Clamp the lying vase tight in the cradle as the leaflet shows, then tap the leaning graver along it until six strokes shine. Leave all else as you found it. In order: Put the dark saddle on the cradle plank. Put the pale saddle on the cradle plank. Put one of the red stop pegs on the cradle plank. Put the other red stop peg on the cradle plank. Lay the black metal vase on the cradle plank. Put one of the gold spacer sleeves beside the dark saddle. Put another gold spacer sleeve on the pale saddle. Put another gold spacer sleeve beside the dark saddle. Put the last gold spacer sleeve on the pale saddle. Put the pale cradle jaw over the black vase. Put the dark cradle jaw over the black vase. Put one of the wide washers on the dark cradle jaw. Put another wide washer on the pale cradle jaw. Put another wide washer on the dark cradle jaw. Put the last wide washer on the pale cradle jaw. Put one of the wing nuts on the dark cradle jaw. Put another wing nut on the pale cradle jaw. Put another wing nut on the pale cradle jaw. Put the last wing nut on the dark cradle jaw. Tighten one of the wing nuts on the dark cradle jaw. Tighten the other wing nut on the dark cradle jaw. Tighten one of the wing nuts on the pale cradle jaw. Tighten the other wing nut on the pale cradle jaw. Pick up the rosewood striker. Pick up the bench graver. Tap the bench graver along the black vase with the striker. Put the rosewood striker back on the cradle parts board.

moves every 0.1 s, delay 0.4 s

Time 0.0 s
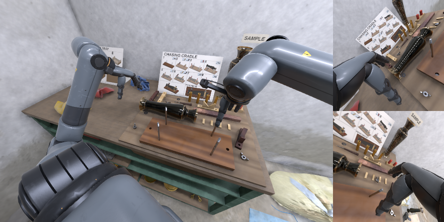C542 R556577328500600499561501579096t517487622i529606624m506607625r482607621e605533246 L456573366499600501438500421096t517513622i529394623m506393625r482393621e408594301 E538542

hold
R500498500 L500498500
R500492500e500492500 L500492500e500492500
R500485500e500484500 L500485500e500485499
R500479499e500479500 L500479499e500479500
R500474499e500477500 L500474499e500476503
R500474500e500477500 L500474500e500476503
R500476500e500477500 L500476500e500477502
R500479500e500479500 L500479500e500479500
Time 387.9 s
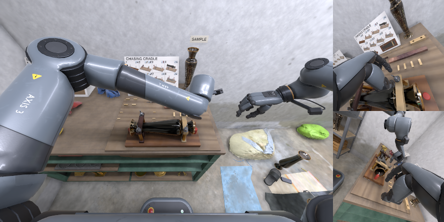C547 R588596332476597504405476517020t517521624i526572625m506544575r487541566e624530246 L522603350500600500536500407013t517474624i525433625m506456575r487460567e444529309 E500547

hold
R500500500
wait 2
L500500500500506500500e496496499
L500500501500514500500
L500499502500524500500
L499499502500531499500e474498497
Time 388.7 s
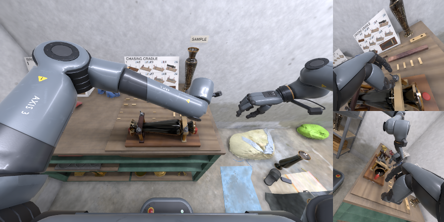C547 R588596332476597504405476517020t517521624i526572625m506544575r487541566e624530246 L522605350500600500537500407013t517474624i525433625m506456575r487460567e445530310 E500547

L499499503500535499500
L499500503500537499500e470499494
L500500502500538499500
L501499502500539499500
L500500502500538499500e482497494
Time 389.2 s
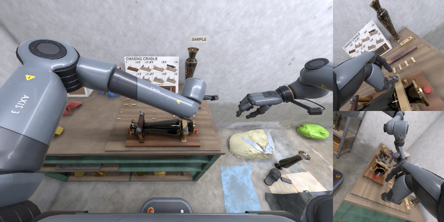C547 R588596332476597504405475517020t517521624i526572625m506544575r487541566e624530246 L522605350500600500506500400013t517474624i525433625m506456575r487460567e437529309 E500547

L500501502500538499500
L500500501499537499500
L500500501499533499500e501493498
L501501501500526499500
L501503501500518499500
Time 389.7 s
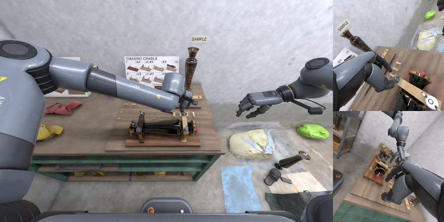C547 R588596332476597504405476517020t517521624i526572625m506544575r487541566e624530246 L522605351499600500440499420013t517474624i525433625m506456575r487460567e425528306 E500547

L500508501500510499500
L500512502e503506503
L500512501
L500508500
L500505499
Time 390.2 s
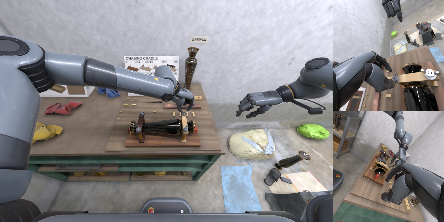C547 R588596332476597504405476517020t517521624i526572625m506544575r487541566e624530246 L522606352500600500408500461013t517474624i525433625m506456575r487460567e424528305 E500547

hold
hold
L499500500500501500500t500497500i500503500
L500500500500507501500t500497499i499503499
L500500501500514501500t500492498i499507498m500500498r500500498
